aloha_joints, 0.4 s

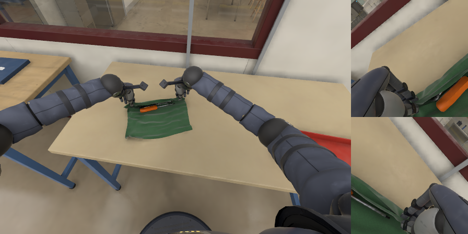R joints 51 23 -52 83 28 -71 39, 658 -117 54, 2 0 -100, 100 9 2, 0, tips 15 38 125, 22 50 126, 5 49 125, -12 47 122, -28 49 109. L joints 73 29 -88 83 43 -59 60, 657 109 54, 2 0 -100, -100 9 -2, 0, tips 15 -36 126, 22 -49 125, 4 -48 126, -12 -47 121, -28 -49 109. Torso joints 682. Base. Camera 124 -12 587, 61 -10 -79, -16 -99 0
[1.270, 0.512, -1.530, 1.441, 0.754, -1.036, 1.051, 0.00, 0.015, -0.036, 0.126, 0.022, -0.049, 0.125, 0.004, -0.048, 0.126, -0.012, -0.047, 0.121, -0.028, -0.049, 0.109, 0.885, 0.405, -0.910, 1.446, 0.485, -1.246, 0.687, 0.00, 0.015, 0.038, 0.125, 0.022, 0.050, 0.126, 0.005, 0.049, 0.125, -0.012, 0.047, 0.122, -0.028, 0.049, 0.109, 0.682, 0.000, 0.000, 0.000]

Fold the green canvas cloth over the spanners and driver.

[1.266, 0.531, -1.534, 1.481, 0.741, -1.054, 1.071, 0.00, 0.017, -0.060, 0.117, 0.020, -0.039, 0.121, 0.005, -0.041, 0.123, -0.012, -0.046, 0.121, -0.028, -0.049, 0.109, 0.880, 0.429, -0.927, 1.483, 0.489, -1.257, 0.711, 0.00, 0.017, 0.058, 0.117, 0.020, 0.038, 0.121, 0.005, 0.044, 0.123, -0.013, 0.047, 0.122, -0.027, 0.050, 0.109, 0.682, 0.000, 0.000, 0.000]
